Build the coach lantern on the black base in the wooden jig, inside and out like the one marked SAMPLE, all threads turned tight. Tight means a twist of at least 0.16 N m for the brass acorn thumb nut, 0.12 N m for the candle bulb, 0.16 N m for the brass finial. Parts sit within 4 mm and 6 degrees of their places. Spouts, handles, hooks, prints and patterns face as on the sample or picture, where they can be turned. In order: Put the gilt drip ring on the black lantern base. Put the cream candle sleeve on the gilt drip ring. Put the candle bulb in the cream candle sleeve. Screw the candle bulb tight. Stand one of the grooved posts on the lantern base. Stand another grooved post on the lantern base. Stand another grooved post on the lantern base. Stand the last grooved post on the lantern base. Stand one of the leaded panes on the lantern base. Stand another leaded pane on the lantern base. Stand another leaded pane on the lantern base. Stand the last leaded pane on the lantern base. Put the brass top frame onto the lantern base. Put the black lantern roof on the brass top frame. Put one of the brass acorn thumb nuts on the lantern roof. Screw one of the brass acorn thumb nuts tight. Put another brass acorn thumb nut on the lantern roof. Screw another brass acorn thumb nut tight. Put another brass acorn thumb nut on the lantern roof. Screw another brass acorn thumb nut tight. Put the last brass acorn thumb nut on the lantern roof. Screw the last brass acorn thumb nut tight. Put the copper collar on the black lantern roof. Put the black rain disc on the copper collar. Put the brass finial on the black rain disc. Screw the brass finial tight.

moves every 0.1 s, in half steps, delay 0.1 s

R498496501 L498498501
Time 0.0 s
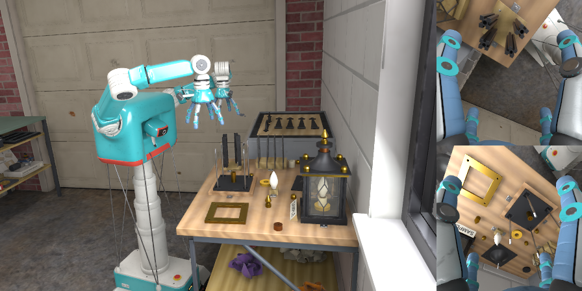C517 R481577571500600500540500592126t500427623i572500623m500572623r428500623e411537564 L501591673500600500461500408126t500573623i573500623m500427623r427500623e500556743

R498492501 L498492501
R498478501e502494495 L498478501e503492496
R497460502e504482491 L497460502e503480496
R497448502e504472491 L496450500e502470495
R497444502e504468495 L497444499e501464493
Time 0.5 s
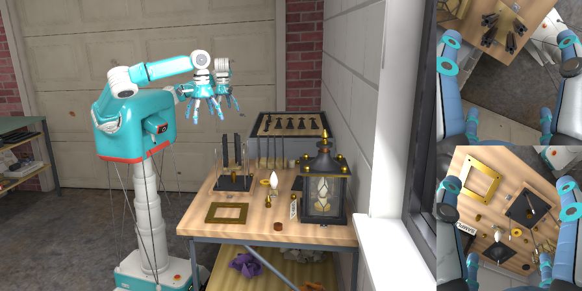C517 R481572571500600500540500592126t500427623i572500623m500572623r428500623e411535563 L501585673500600500461500408126t500573623i573500623m500427623r427500623e500554743

R498448501e505468497 L498448501e500464496
R500454500e503470498 L499454503e499464498
R500460500e503472496 L498460501e502468499
R498462501e503472494 L498462501e502470499
R498470501e501476490 L497470499e502474499
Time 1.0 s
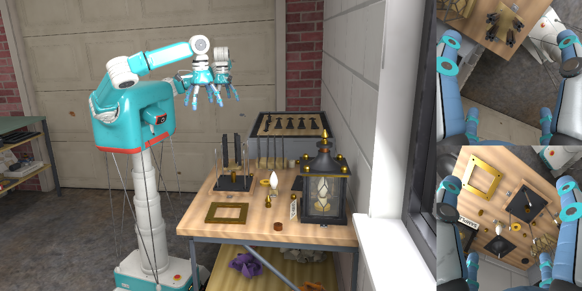C517 R482560571500600501540500592126t500427623i572500623m500572623r428500623e412526562 L501573673500600500461500408126t500573623i573500623m500427623r427500623e500544742

Re502492492 L498484501e502488499
hold
R497498499
hold
hold
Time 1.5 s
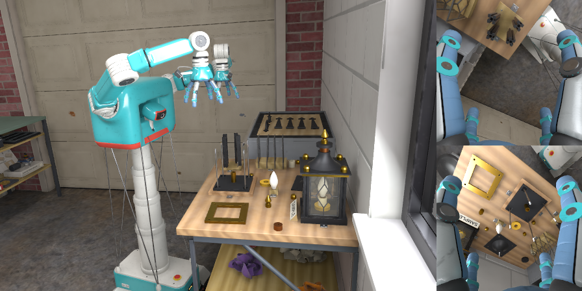C517 R482557571500600500540500592126t500427623i572500623m500572623r428500623e413524561 L501571673500600500461500408126t500573623i573500623m500427623r427500623e501541741

hold
B502500494
B505500484
B508500471
L496498498 B511499460
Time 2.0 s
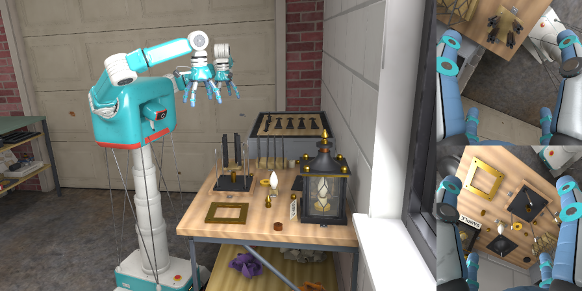C517 R480557569500600500542500591126t500427623i572500623m500572623r428500623e412524560 L503570669500600500458500409126t500573623i573500623m500427623r427500623e503541739

R496496498 B514497451
R498498497 L501498497 B516495445
B519493440
B521491440
L499498499 B522489444
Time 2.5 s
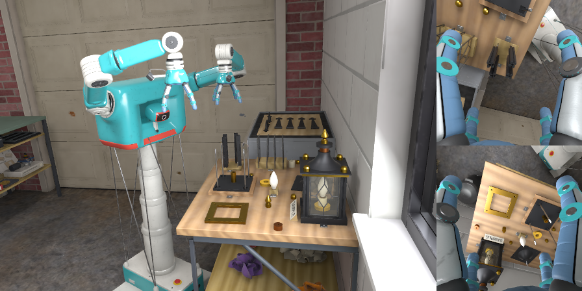C517 R458557548500600500563500578126t500427623i572500623m500572623r428500623e392524556 L504570640500600500438500422126t500573623i573500623m500427623r427500623e521541711

B523486446
B524484445
B524481446
B524479447
B523477453
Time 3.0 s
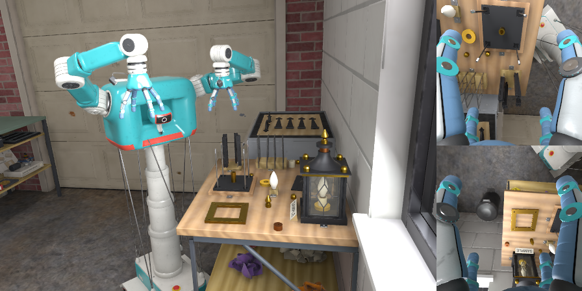C517 R429557530500600500582500557126t500427623i572500623m500572623r428500623e368524557 L500570606500600500418500442126t500573623i573500623m500427623r427500623e535541669

B521475461
R500498500 B518473469
B515471478
B512469489
B508468500
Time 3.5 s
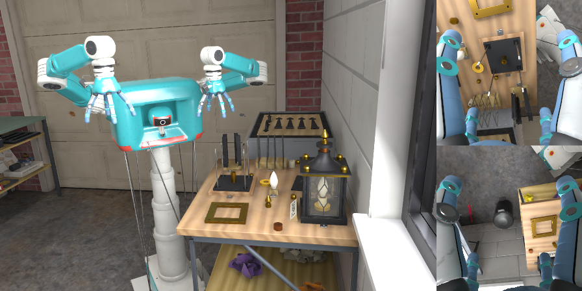C517 R408557521500600500592500540126t500427623i572500623m500572623r428500623e351524560 L492571581500600500408500460126t500573623i573500623m500427623r427500623e539541633

R501496504 B504467510
hold
L500496506
R499496504
hold
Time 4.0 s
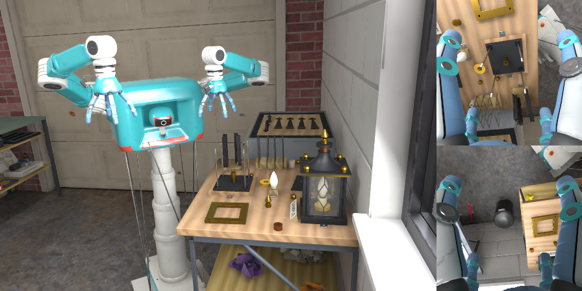C517 R410557519500600500591500541126t500427623i572500623m500572623r428500623e353524558 L494570580500600500409500459126t500573623i573500623m500427623r427500623e540541631

hold
hold
B500500500
E511499
E536496
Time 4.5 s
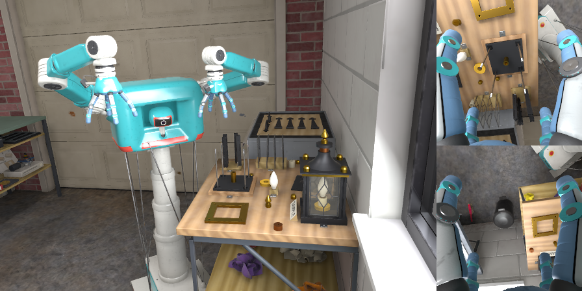C517 R411557519500600500591500541126t500427623i572500623m500572623r428500623e353524558 L494570580500600500409500458126t500573623i573500623m500427623r427500623e540541631

R496496505 E570493
E603490
E624488
E631488
E621489
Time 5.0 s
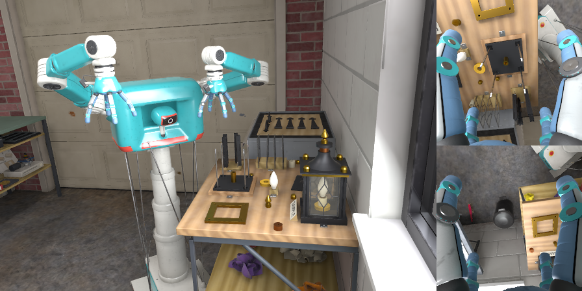C517 R410557519500600500591500541126t500427623i572500623m500572623r428500623e353524558 L493570580500600500409500459126t500573623i573500623m500427623r427500623e540541631

E597491
R499496503 E561494
hold
R501498502
hold
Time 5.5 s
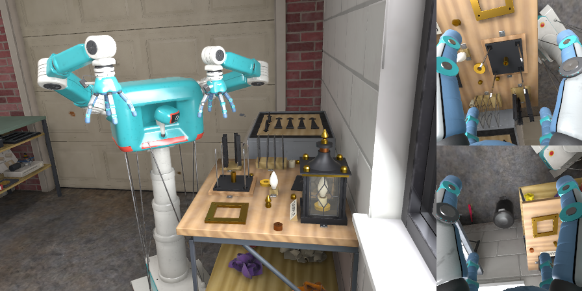C517 R410557519500600500591500541126t500427623i572500623m500572623r428500623e353524558 L493570580500600500409500459126t500573623i573500623m500427623r427500623e540541631

hold
hold
hold
L512506508t500497500i496500500m500504500r504500500e512496514
L526518517500498500500t500488500i488500500m500512500r512500500e526492533
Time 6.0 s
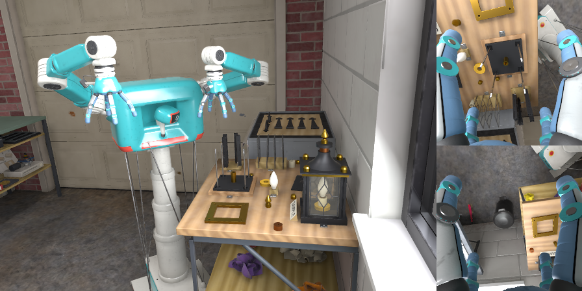C517 R410557519500600500591500541126t500427623i572500623m500572623r428500623e353524558 L493571580500600500409500459126t500573623i573500623m500427623r427500623e540541631

L544534529t500488500i488500500m500512500r512500500e538486551
L559546539500498500500t500490500i489500500m500511500r511500500e546500561
L569552543500498500500t500493500i489500500m500511500r511500500
L574556543500498500500t500494500i489500500m500511500r511500500
L574558543500498500500t500495500i489500500m500511500r511500500
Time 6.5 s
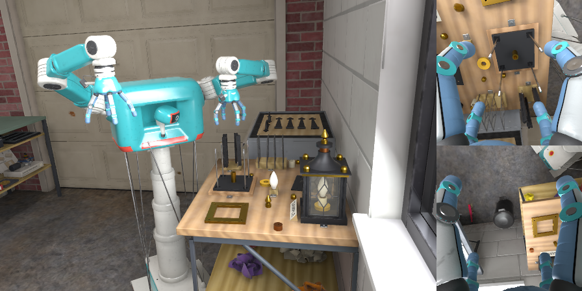C517 R410557519500600500591500541126t500427623i572500623m500572623r428500623e353524558 L508582589500600500410500457099t500557624i555500624m500445624r445500624e550541644

L575558545t500495500i489500500m500511500r511500500
L573556546500498500500t500493500i489500500m500511500r511500500
L572556544t500492500i495500500m500505500r505500500
L569554541500498500500t500491500i495500500m500505500r505500500
L562552535t500491500
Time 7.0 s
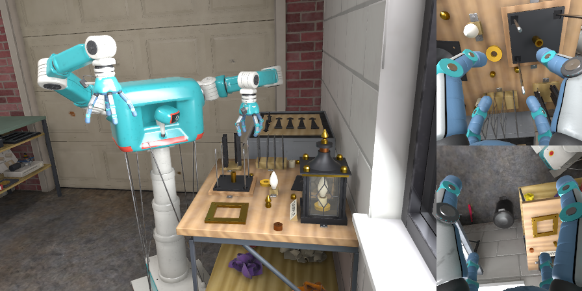C517 R410557520500600500591500541126t500427623i572500623m500572623r428500623e353524558 L528599600499600500410499456076t500547624i542500624m500458624r458500624e560549664

L551552531501498497500t500500499i493500499m500507499r507500499
L541554526t500489498i479500495m500521495r521500495
L532558521500498500500t500495499i495500499m500505499r505500499
L526564517500496500500t500497501i505500501m500495501r495500501
L521570513t500502501m500489502r489500502
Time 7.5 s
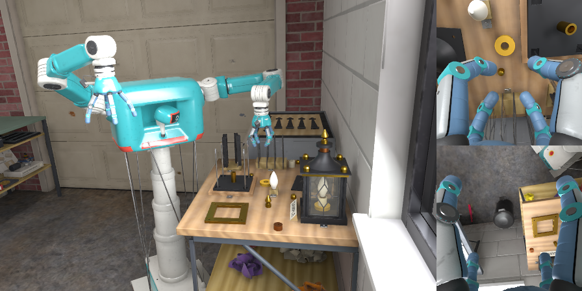C517 R410557519500600500591500541126t500427623i572500623m500572623r428500623e353524558 L540614607500600500411500454053t500537622i530500621m500471621r471500621e563554675

L512574508
L506582504500498500500i503500500
L502590504
L499592503
L498586501500498500500
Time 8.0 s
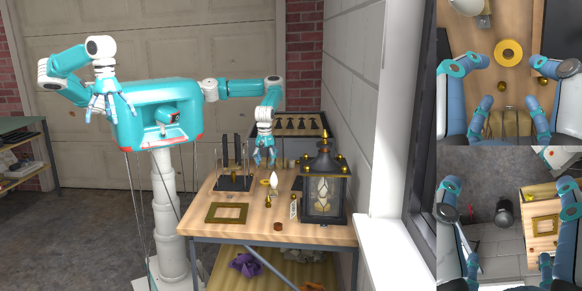C517 R410557519500600500591500541126t500427623i572500623m500572623r428500623e353524558 L543637608500600501412500452064t500539623i539500623m500461623r461500623e564563676

L498564501
L499540503497498499500
L499518503497498499500
hold
hold
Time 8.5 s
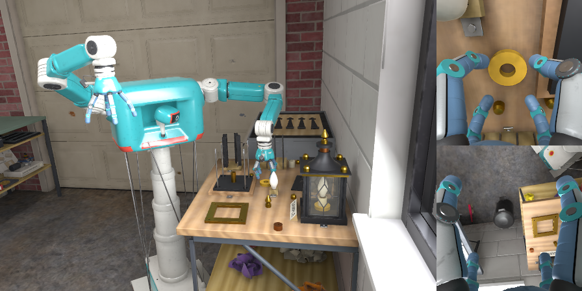C517 R410557520500600500591500541126t500427623i572500623m500572623r428500623e353524558 L543650608500600500413500451064t500539623i539500623m500461623r461500623e563571674

hold
hold
hold
L499494503
hold
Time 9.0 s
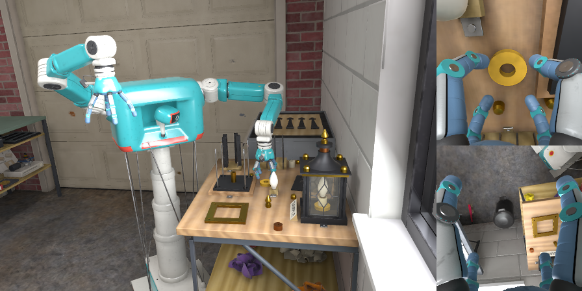C517 R410557520500600500591500541126t500427623i572500623m500572623r428500623e353524558 L543650608500600500413500451064t500539623i539500623m500461623r461500623e563571674

L501494502
hold
hold
L500510500
L502524499
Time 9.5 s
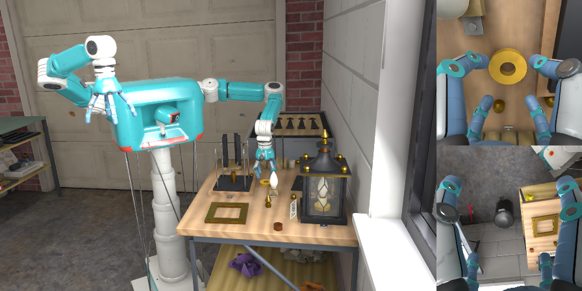C517 R410557519500600500591500541126t500427623i572500623m500572623r428500623e353524558 L543650608500600500413500451064t500539623i539500623m500461623r461500623e563571674

L502532499
L500532500
L498524501
L499516503
hold
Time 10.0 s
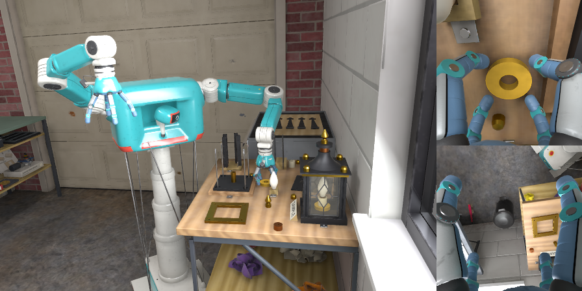C517 R410557519500600500591500541126t500427623i572500623m500572623r428500623e353524558 L543658608500600500413500451064t500539623i539500623m500461623r461500623e562575673

L498500501
hold
hold
Lt500495500i496500500m500504500r504500500
L501498502i495500500m500505500r505500500
Lt500495500i495500500m500505500r505500500
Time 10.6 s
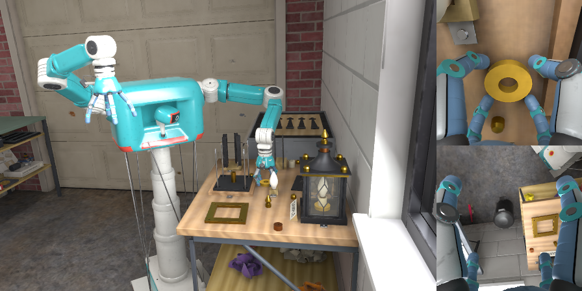C517 R410557519500600500591500541126t500427623i572500623m500572623r428500623e353524558 L543658608500600500413500451061t500537623i538500623m500462623r462500623e562576672

Lt500494500i495500500m500505500r505500500
Lt500494500i495500500m500505500r505500500
Lt500494500i495500500m500505500r505500500
Lt500500499i499500500m500500499r502500500
Lt500493497i490500497m500510497r509500497
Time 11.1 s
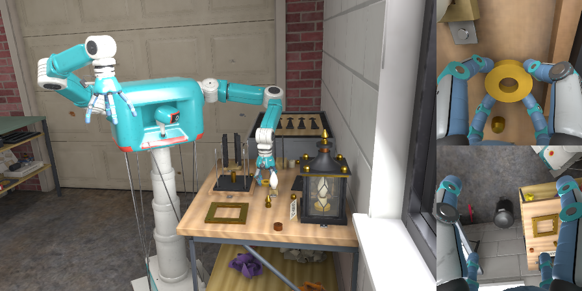C517 R410557519500600500591500541126t500427623i572500623m500572623r428500623e353524558 L543659608500600500413500451051t500531624i532500624m500467624r468500623e562576672

Lt500486494i481500493m500520493r519500493
Lt500481493i474500490m500527490r525500490
L498494501
L498476501i476500490m500525490
L500454500
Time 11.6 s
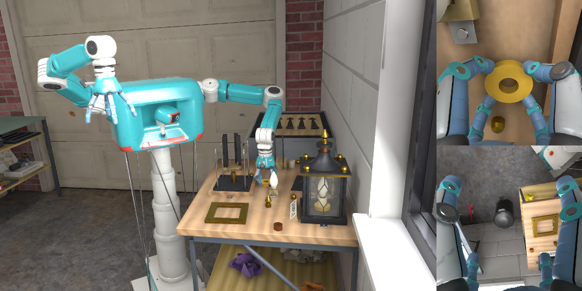C517 R410557519500600500591500541126t500427623i572500623m500572623r428500623e353524558 L543658608500600500413500451047t500529623i530500623m500469623r470500623e562576672

L500426500
L499406503
L499392503
L498388501e505442511
L498388501
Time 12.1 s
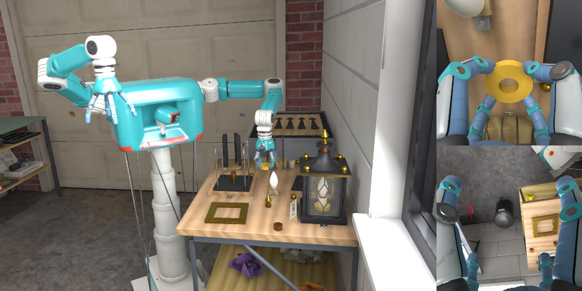C517 R410557520500600500591500541126t500427623i572500623m500572623r428500623e353524558 L543636608500600499413500451047t500529623i530500623m500469623r470500623e564566676

L498394501
L494410502
L489424500
L480438499
L470448499
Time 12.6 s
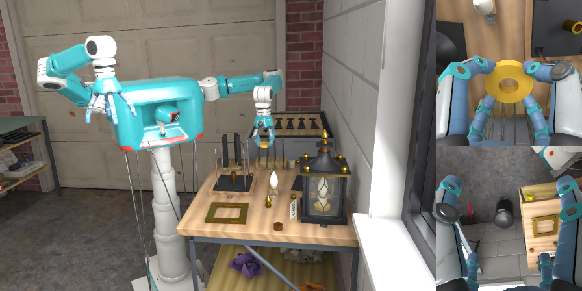C517 R410557519500600500591500541126t500427623i572500623m500572623r428500623e352523558 L542612608500600500413500451047t500529623i530500623m500469623r470500623e563554678

L456464498
L447476498
L436488498
L428500497
L426510498e491504456
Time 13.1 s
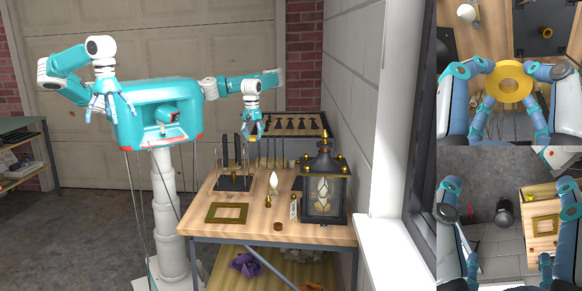C517 R410557519500600500591500541126t500427623i572500623m500572623r428500623e352523558 L528605607500600500413500451047t500529623i530500623m500469623r470500623e562552673

L429518496
L436526498
L445534498
L457544500
L466552501
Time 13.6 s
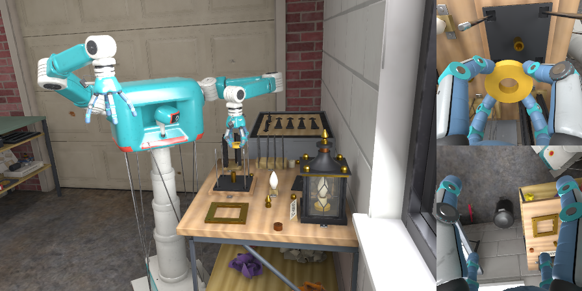C517 R410557520500600500591500541126t500427623i572500623m500572623r428500623e353524558 L511613606500600500413500451047t500529623i530500623m500469623r470500623e560556661

L477562501
L486570502
L494574502
L498572501
L501558502
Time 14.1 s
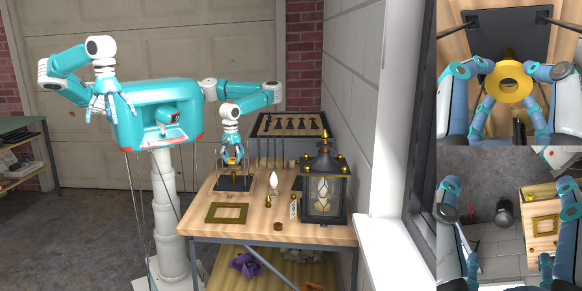C517 R410557519500600500591500541126t500427623i572500623m500572623r428500623e353524558 L507631606500600500413500451047t500529623i530500623m500469623r470500623e559566656

L499536503
L499516503
hold
hold
hold
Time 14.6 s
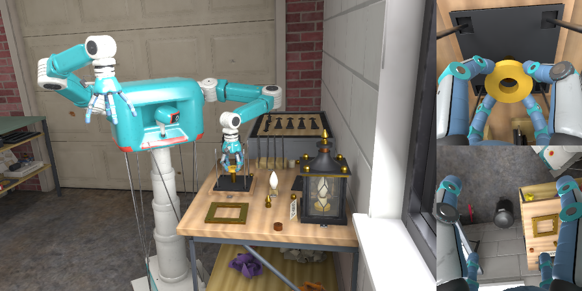C517 R410557519500600500591500541126t500427623i572500623m500572623r428500623e353524558 L507639606500600500413500451047t500529623i530500623m500469623r470500623e558572656

L499502503
L499508503
L501510502
L500510500
L498510501
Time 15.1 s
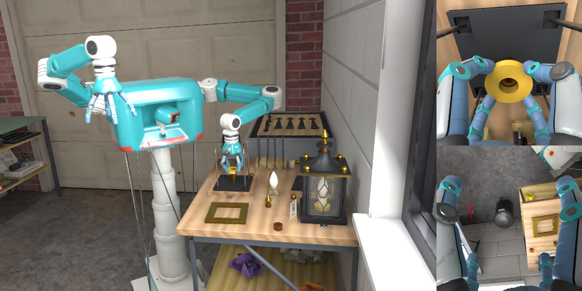C517 R410557519500600500591500541126t500427623i572500623m500572623r428500623e353524558 L507641606500600500413500451047t500529623i530500623m500469623r470500623e558573656

L498508501
hold
hold
hold
L499510503
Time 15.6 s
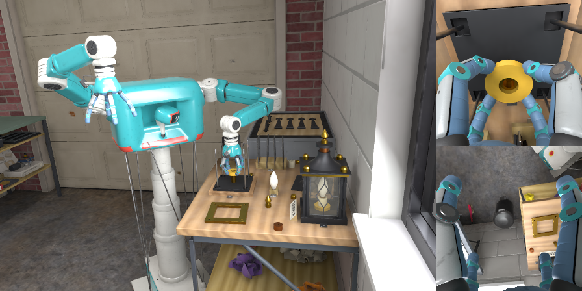C517 R410557519500600500591500541126t500427623i572500623m500572623r428500623e353524558 L507643606500600500413500451047t500529623i530500623m500469623r470500623e558574656

L499526503
L499536503
L501538502
L501530502
L499518503
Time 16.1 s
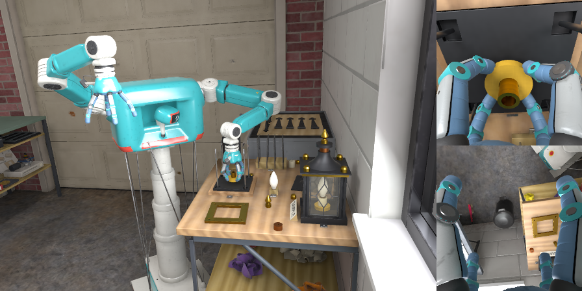C517 R410557519500600500591500541126t500427623i572500623m500572623r428500623e353524558 L507651606500600500413500451047t500529623i530500623m500469623r470500623e557578656

hold
hold
hold
L500498500t500491497i487500496m500513496r513500496
Lt500501500i499500500m500501500r501500500
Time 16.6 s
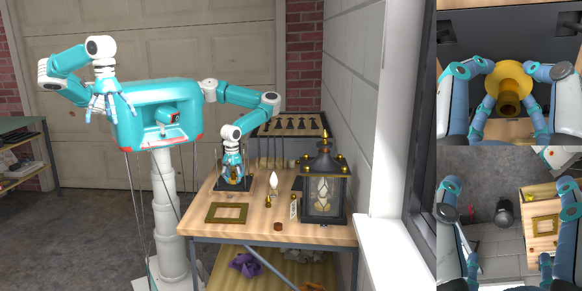C517 R410557519500600500591500541126t500427623i572500623m500572623r428500623e353524558 L507653606500600500413500451047t500529623i530500623m500469623r470500623e557580656

Lt500501500i501500500m500499500r499500500
Lt500502500i502500500m500498500r497500500
L499498503t500503500i503500500m500497500r497500500
Lt500509500i508500500m500492500r492500500
Lt500509500i508500500m500491500r492500500
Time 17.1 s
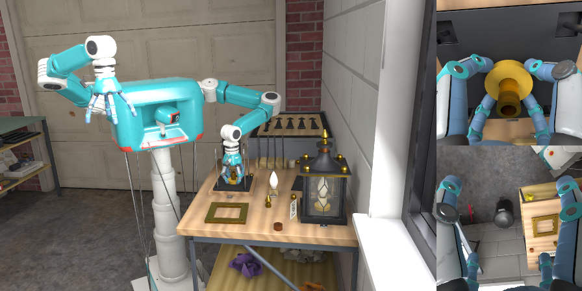C517 R410557519500600500591500541126t500427623i572500623m500572623r428500623e353524558 L507653606500600500413500451054t500533623i534500623m500465623r466500623e557580656

Lm500494500
hold
Li502500500
L500488500
L500474500e504480498
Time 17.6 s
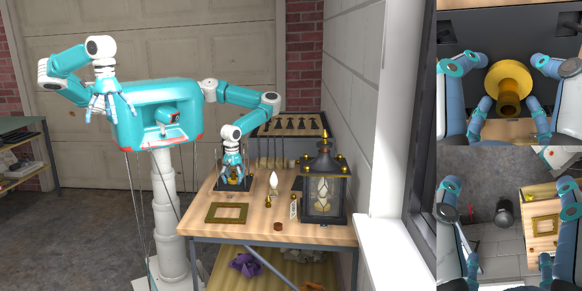C517 R410557519500600500591500541126t500427623i572500623m500572623r428500623e353524558 L507653606500600500413500451069t500541623i541500623m500458623r459500623e557580656

L499456503
L499440503
L498424501
L500404500
L500392500
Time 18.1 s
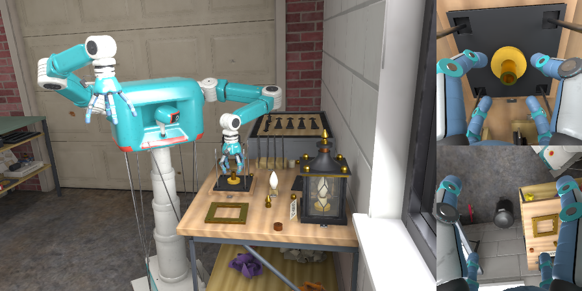C517 R410557519500600500591500541126t500427623i572500623m500572623r428500623e353524558 L507638606500600500413500451069t500541623i541500623m500458623r459500623e558572656

L498388501
L499394503500502500500
L503406503
L509422507
L515436511
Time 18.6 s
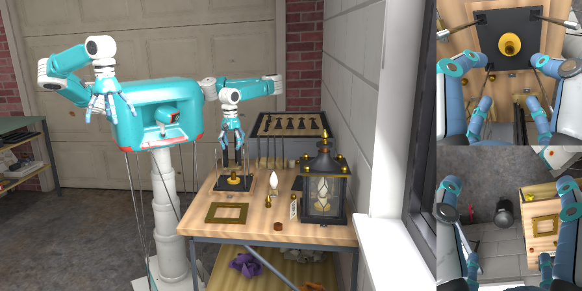C517 R410557519500600500591500541126t500427623i572500623m500572623r428500623e353524558 L507611606500600500412500452069t500541623i541500623m500458623r459500623e559558657

L523452514
L534464519e507472538
L544476523
L551488529500502500500
L559500534
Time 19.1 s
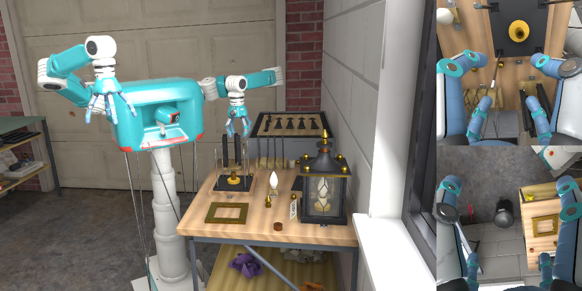C517 R410557519500600500591500541126t500427623i572500623m500572623r428500623e353524558 L516601611500600500412500452069t500541623i541500623m500458623r459500623e561550667

L573510542
L583516546
L589518550
L592518551
L595518552
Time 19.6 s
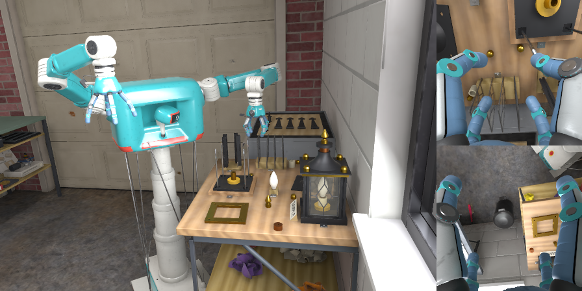C517 R410557520500600500591500541126t500427623i572500623m500572623r428500623e353524558 L538605622500600499412500452069t500541623i541500623m500458623r459500623e562548689

L595520552502502499500
L592520551
L592520551
L592518551
L586518547
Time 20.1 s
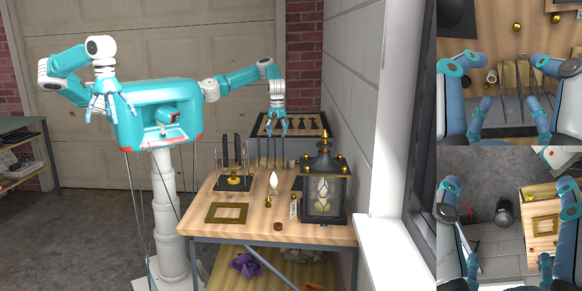C517 R410557520500600500591500541126t500427623i572500623m500572623r428500623e353524558 L563611636500600500412500453069t500541623i541500623m500458623r459500623e559544706

L575520541
L562524535500502500500
L553530528
L543538526
L534546521
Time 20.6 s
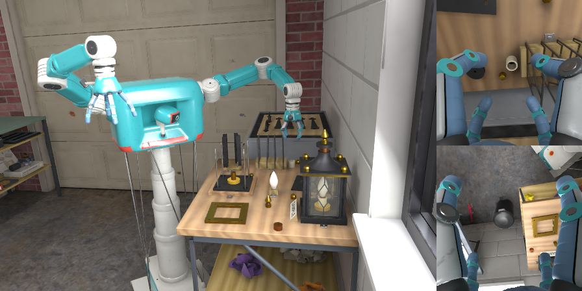C517 R410557520500600500591500541126t500427623i572500623m500572623r428500623e353524558 L581619645500600500411500454069t500541623i541500623m500458623r459500623e557543710

L526554515
L517562510
L509570505
L503580503500502500500e514528475
L501574502e512526476
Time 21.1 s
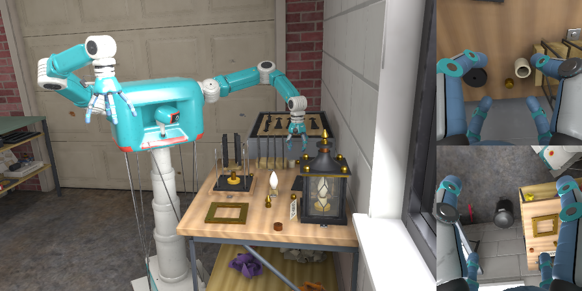C517 R410557520500600500591500541126t500427623i572500623m500572623r428500623e353524558 L587636648500600500411500454069t500541623i541500623m500458623r459500623e559548707

L500552500e508524484
L498532501
hold
hold
L499496503
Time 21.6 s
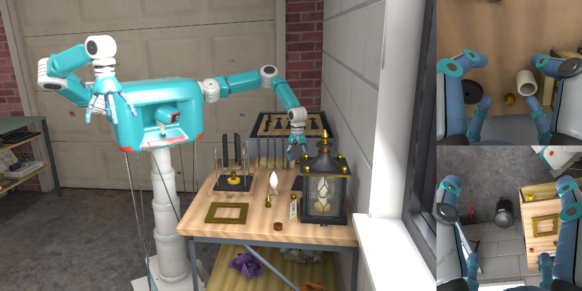C517 R410557520500600500591500541126t500427623i572500623m500572623r428500623e353524558 L587647648500600500411500454069t500541623i541500623m500458623r459500623e561554703

hold
L500506500
L500518500
L500528500
L501530502
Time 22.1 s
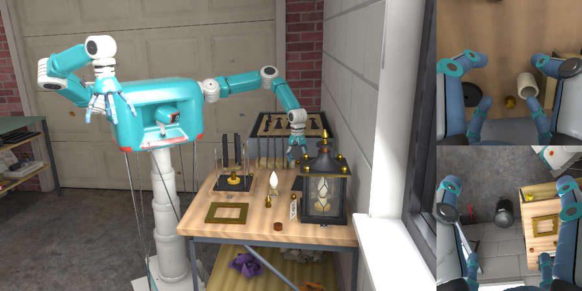C517 R410557520500600500591500541126t500427623i572500623m500572623r428500623e353524558 L587649648500600500411500454069t500541623i541500623m500458623r459500623e562555703

L501524502
L498516501
L503508497
L513502488
L520498481
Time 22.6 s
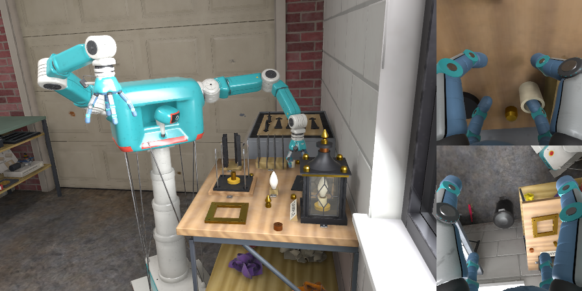C517 R410557520500600500591500541126t500427623i572500623m500572623r428500623e353524558 L588655647500600500411500454069t500541623i541500623m500458623r459500623e562558701

L524498479
L524496479
L522496480
L516488487
L507474495
